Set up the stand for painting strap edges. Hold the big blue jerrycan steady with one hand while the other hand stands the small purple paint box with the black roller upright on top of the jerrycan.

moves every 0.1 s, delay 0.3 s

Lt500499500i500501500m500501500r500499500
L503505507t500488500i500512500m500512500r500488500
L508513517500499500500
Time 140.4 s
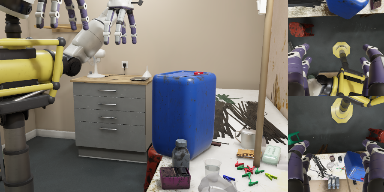C511 R423483547500600500530500596202t529383735i529616735m471616735r471384735e326430488 L473499623500600500470500404202t529617735i529383735m471383735r471617735e462444737

L514522529500498500500t500490500i500511500m500511500r500489500
L519528536500498499500t500494500i500511500m500511500r500489500
L522532539501498499500t500495500i500511500m500511500r500489500
L522534539501497499500t500494500i500511500m500511500r500489500e511539533
L523535539501497499500t500493500i500511500m500511500r500489500e511542533
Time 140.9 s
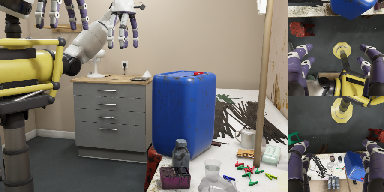C511 R423483547500600500530500596202t529383735i529616735m471616735r471384735e326430488 L477505631500600500472500404180t529603735i529398735m471398735r471603735e464449743

L523536540502497499500t500492500i500511500m500511500r500489500e509543531
L523535541502497499500t500492500i500511500m500511500r500489500e507544530
L522534542502497498500t500492500i500511500m500511500r500489500e506548529
L522533542502497498500t500491500i500511500m500511500r500489500e505550527
L521533543503496498500t500491500i500511500m500511500r500489500e505554525
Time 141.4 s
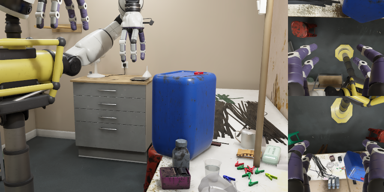C511 R423483547500600500530500596202t529383735i529616735m471616735r471384735e326430488 L490525653501600500477500403147t529590735i529418735m471418735r471582735e469476765

L521532543503496498500t500491500i500512500m500512500r500488500
L521532544503496498500t500490500i500505500m500505500r500495500
L517525535503497498500t500490500i500505500m500505500r500495500
L510514520t500490500i500503500m500503500r500497500e498519506
L504506509t500501500i500502500m500502500r500498500e496497502
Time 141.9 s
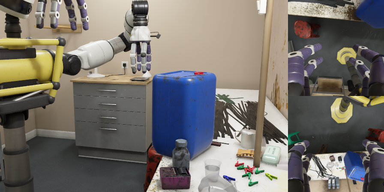C511 R423483547500600500530500596202t529383735i529616735m471616735r471384735e325430488 L500541673503600499483500401118t529577735i529433735m471433735r471567735e471501777

L503504507504499499500t500494499i500513499m500513499r500487499e495492503
L504505509503499499500t500495500i500501500m500501500r500499500e494494504
L504506509t500495500e495500504
L503505508501499499500t500498500e495503505
L503505507e495503505
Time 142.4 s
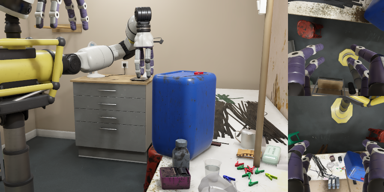C511 R423483547500600500530500595202t529383735i529616735m471616735r471384735e325430488 L504548683504600502486503401096t529564734i529443734m471443734r471557734e470516782

L504505507e495503505
L504506508e494502505
L504506508501499499500e493501506
L504505508e492498506
L504506508e489497509
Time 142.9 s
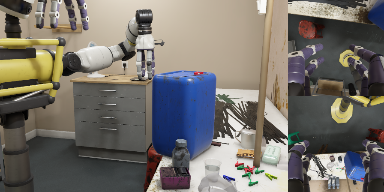C511 R423483547500600500530500596202t529383735i529616735m471616735r471384735e326430488 L506550686505600503486503401100t529563734i529438735m471438735r471562735e468519784

L505508510e485493511
L505508510500499499500e483488510
L505508510
L505508510500499499500
L505508510500499499500
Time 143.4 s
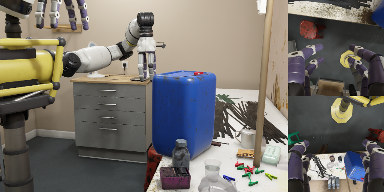C511 R423483547500600500530500596202t529383735i529616735m471616735r471384735e326430488 L509554692505600503488504401100t529563734i529437735m471437735r471563735e462517788

L505507510
L507510511500498499500
L514521519500498498500
L520531524500497498500e469475511
L521534518500497498500
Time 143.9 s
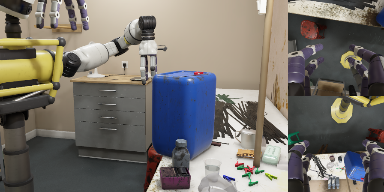C511 R423483547500600500530500596202t529383735i529616735m471616735r471384735e326430488 L511558696505600504489504401100t529563734i529437735m471437735r471563735e455511792

L518530506
L510522491500498497500
L502516481e516515495
L491510469501498497500e527525490
L485506461501498498500e535534486
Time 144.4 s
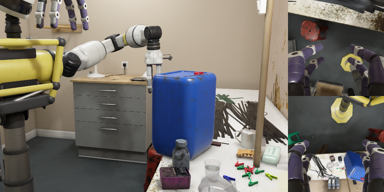C511 R423483547500600500530500595202t529383735i529616735m471616735r471384735e326430488 L521574703506600505494505400100t529562734i529437735m471437735r471563735e448505795

L482502459501498499500
L483500462500498500500
L484499466500498500500
L488499474
L491500482
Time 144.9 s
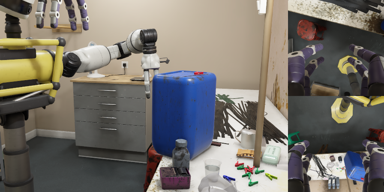C511 R423483547500600500530500596202t529383735i529616735m471616735r471384735e326430488 L514577685509599506499506400100t529562734i529437735m471437735r471563735e465522787

L493500486e521523483
L494499487500499501500e518517483
L494499486e517512482
L493500486e515507485
L494499486501500501500e514501487
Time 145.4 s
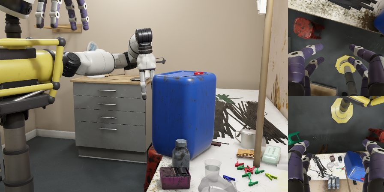C511 R423483547500600500530500596202t529383735i529616735m471616735r471384735e326430488 L509576675510599506501506400100t529562734i529437735m471437735r471563735e478536777

L493499486500499500500e512498486
L493498484500499500500e512497488
L492499483e512495487
L492498482e513494485
L492498481500499501500e513495486
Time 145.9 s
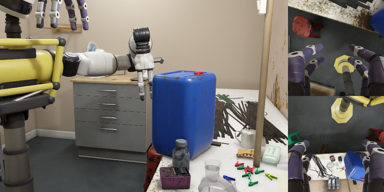C511 R423483547500600500530500596202t529383735i529616735m471616735r471384735e326430488 L506576668510599507502507400100t529562734i529437735m471437735r471563735e484538771

L492498482e513496485
L489497474499499500500e517494478
Re500501499 L484497462499499500500e524492465
Re500501499 L482495452500499500500e530489453
L481494448e530487446
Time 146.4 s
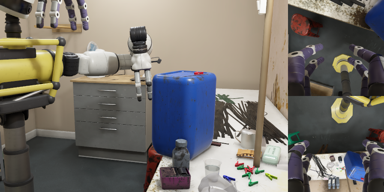C511 R423483547500600500530500596202t529383735i529616735m471616735r471384735e326430488 L501575657510599508504507400100t529562734i529437735m471437735r471563735e492535760

L482494446e526480447
L483494445e520470451
L484494443e515461453
L485495443e510457455
L487495444e505455456
